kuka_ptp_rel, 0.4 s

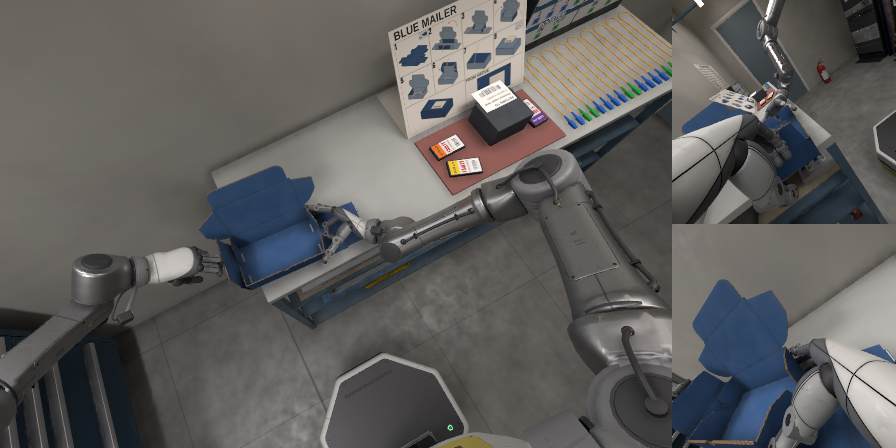R joints 53 44 -99 95 113 33 41, 608 -53 914, 6 96 -26, 99 -9 -9, 104, tips 7 -21 129, 30 137 122, 6 133 131, -9 33 89. L joints 73 56 -114 74 -7 46 61, 619 219 976, -1 -17 -98, 6 98 -17, 34, tips 14 -25 134, 25 -76 135, 7 -74 135, -10 -44 72. Torso joints 889. Base. Camera 279 -17 1786, 35 -11 -93, -46 -88 -7

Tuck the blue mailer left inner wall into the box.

L: PTP_REL {A1 -2.02, A2 -1.34, A3 2.98, A4 0.41, A5 2.14, A6 0.09, A7 -1.18}
L: GRIP(24.7)
L: SET_thumb({thumb_x 0.5, thumb_y -1.9, thumb_z 0.1})
L: SET_index({index_x 0.0, index_y 2.3, index_z 0.0})
L: SET_middle({middle_x -0.1, middle_y 3.3, middle_z 0.0})
